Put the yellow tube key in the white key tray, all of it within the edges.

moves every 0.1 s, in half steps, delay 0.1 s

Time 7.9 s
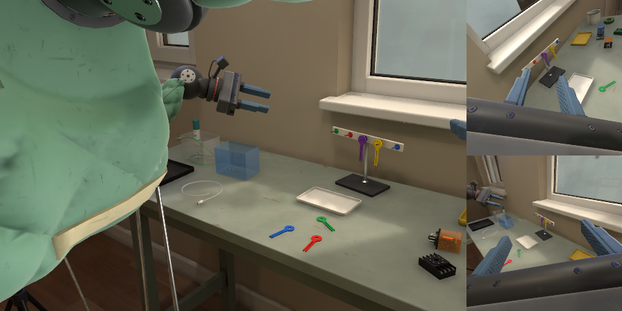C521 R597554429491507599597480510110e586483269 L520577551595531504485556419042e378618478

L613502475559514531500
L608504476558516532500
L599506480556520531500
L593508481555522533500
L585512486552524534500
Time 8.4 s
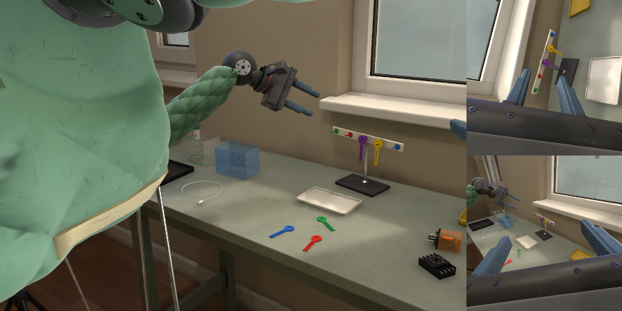C521 R597554429491507599597480510110e586483269 L548579545585552512457580459042e396611497

R496496500 L581512486549528534500
L573516491548530536500
L568516492547530538500
L561520492543532538500
L552520494541534536500e570432561
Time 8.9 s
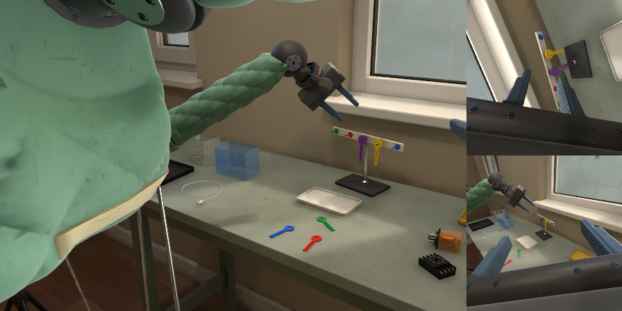C521 R597554429491507599597480510110e586483269 L569584543569570519428569509042e414597515

L546522497540538538500
L541524501537540539500
L537528501533540541500
L530530504532540540500
L522528506528540538500
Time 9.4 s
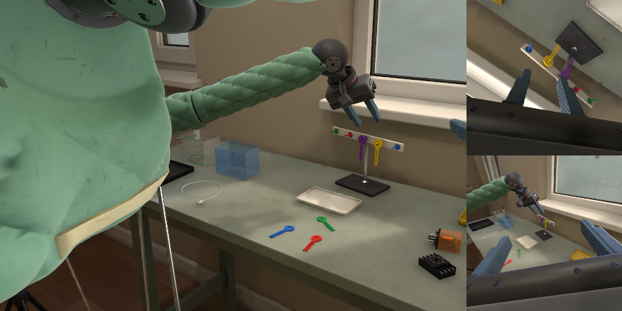C521 R597554429491507599597480510110e586483269 L581591542549583525421531553042e430581529

L512526507522536534500
L506520506516528528500
L502516504513522522500
L501508503506514513500
hold
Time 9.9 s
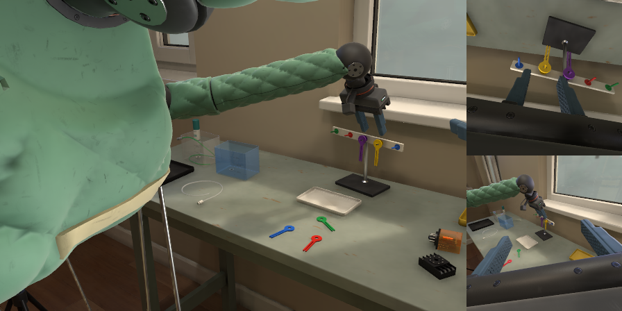C521 R597554429491507599597480510110e586482269 L585598544534590528435501576042e440569534

L497498501
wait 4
L496494500
L494492499
hold
hold
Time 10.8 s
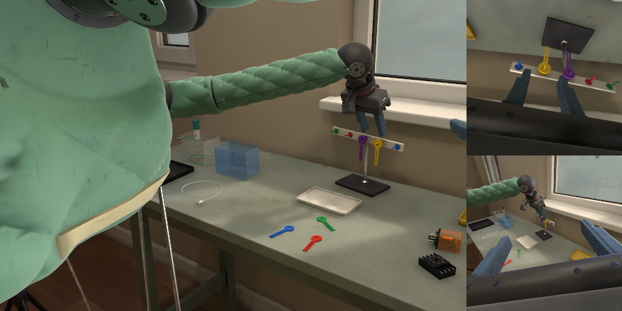C521 R597554429491507599597480510110e586482269 L584598544534590528435501576042e441569534

hold
L502510504e514494497
L506522509503500499500
L511532513
L512534512
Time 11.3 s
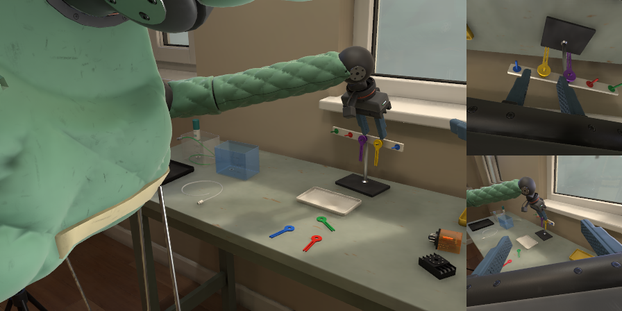C521 R597554429491507599597480510110e586482269 L586601545534590529435500576042e441568534

L510530511
L506522509
L503514507
L501508503
L500504500
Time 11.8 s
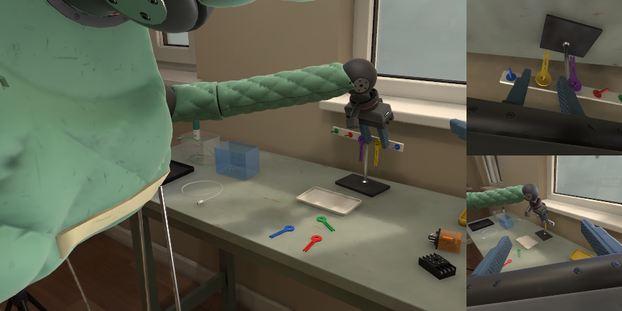C521 R597554429491507599597480510110e586482269 L588608548534590529435500576042e443570532

hold
hold
L498496499500500500480
hold
hold
hold
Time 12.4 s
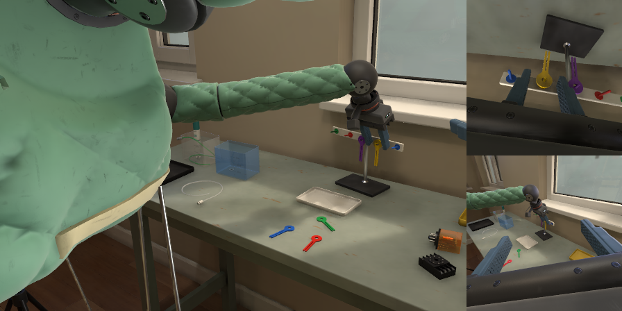C521 R597554429491507599597480510110e586482269 L588609548533590529435500576041e443570532

hold
hold
L496496500500500500497
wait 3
L491494492
L482492484
L470490477500504500500
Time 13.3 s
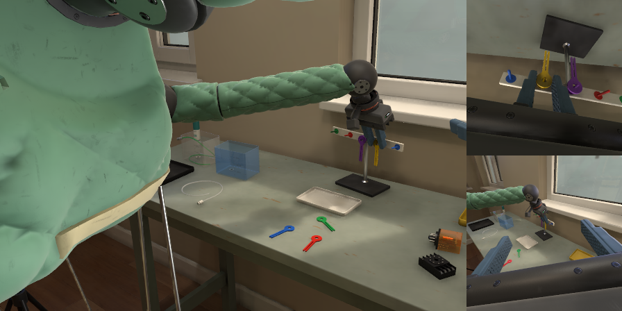C521 R597554429491507599597480510110e586482269 L588608547533590529435500576024e443570532

L460492473501510503500
L448494473499518506500
L441494474498524508500e463496522
L434498479497530510500
L428502480497534510500
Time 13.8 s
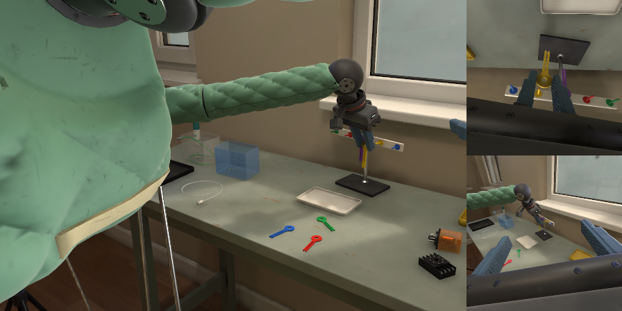C521 R597554429491507599597480510110e586482269 L577607541533591525444498583024e433572535

L426506483497536510500
L425510485497536510500
L427516489497538510500
L431522491496538507500
L439526493495536504500
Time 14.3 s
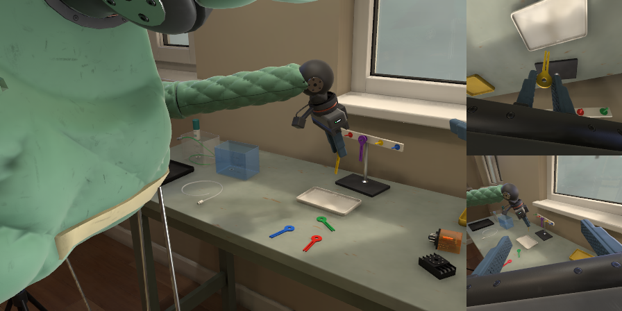C521 R597554429491507599597479510110e586482269 L559610537532594512473496596024e416570542

L444530496495534504500
L455532496497530505500
L464534497498524503500
L477536495496520502500
L485534498497516501500e498500499
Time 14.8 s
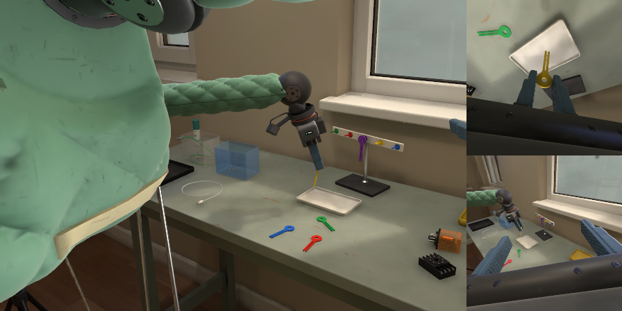C521 R597554429491507599597480510110e586483269 L547618535530595501501499600024e404570545

L493520500
hold
hold
hold
L499510497500500504500
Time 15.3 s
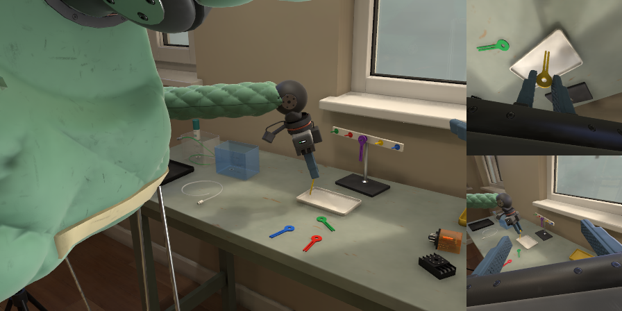C521 R597554429491507599597480510110e586482269 L545623535529596498508500600024e403570545

L501522498502500508500
L504526498501500510500
L503520499501500510500
L511514497
L520510498
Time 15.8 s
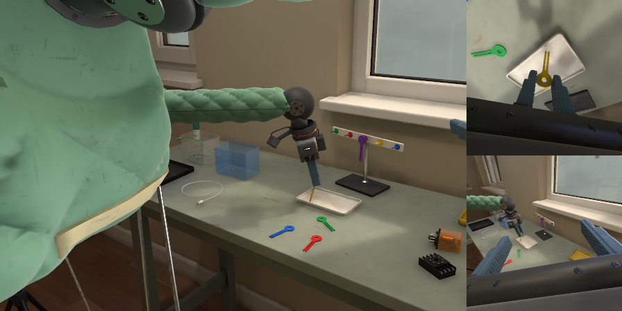C521 R597554429491507599597480510110e586482269 L546629535522597498508500600024e407570544

L527512498
L528516496
L528522496
L526526499
L522530499
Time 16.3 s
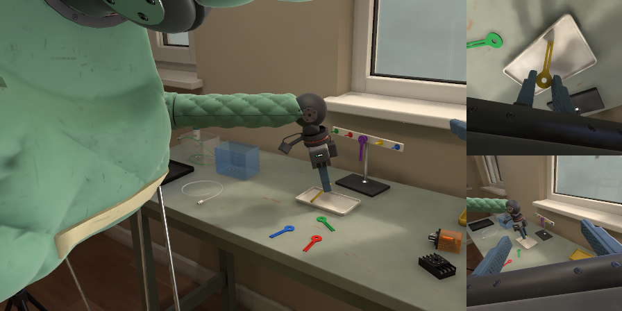C521 R597554429491507599597480510110e586482269 L554633534522598498508500600024e414572541

L515528498
L511526497
L505522499
L503516499
L500510500
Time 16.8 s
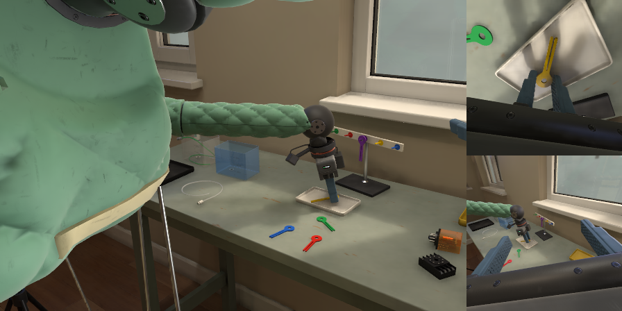C521 R597554429491507599597480510110e586482269 L558641534522598498508500600024e419574538

hold
hold
hold
L498496499500500500509
hold
hold
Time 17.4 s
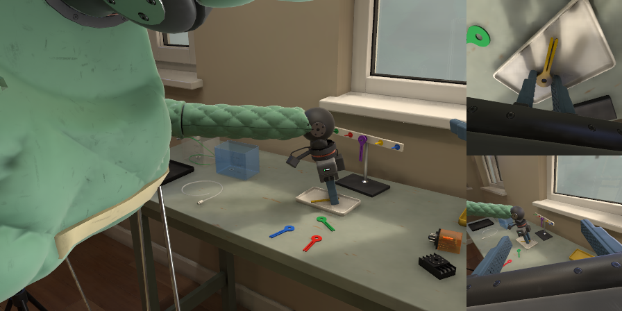C521 R597554429491507599597480510110e586482269 L558642534522598498508500600028e420575537

hold
L497494501
L496478500499500497500
L493456500500500493540
L486432501499500490540
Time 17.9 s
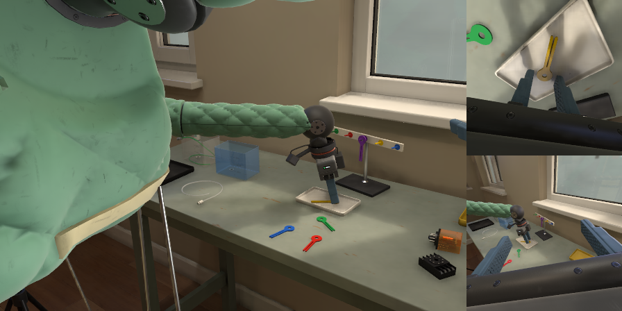C521 R597554429491507599597480510110e586482269 L558639534523597498508500600044e419575538

L476414502499500490540e471478525
L464406502499500490537e459474529
L456410504499500490500e451476527
L454426503499500490500
L463444503498500492500
